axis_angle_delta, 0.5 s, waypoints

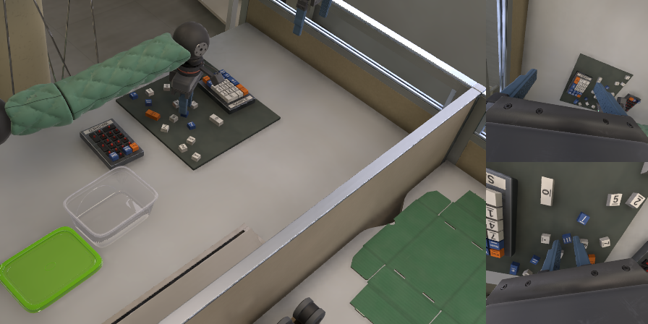R 644 10 41, -1 0 -100, 36 -93 0, 25. L 820 259 286, 0 0 -100, 0 -100 0, 110. Camera 1389 -927 1088, -35 60 -72, 78 61 13

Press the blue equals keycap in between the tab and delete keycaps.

right position: 0.0 0.0 -1.4; rotation: -0.64 0.30 -0.71 0.1; gripper: 1.5
left position: 0.1 0.0 -0.1; rotation: 0.85 -0.44 -0.30 0.1
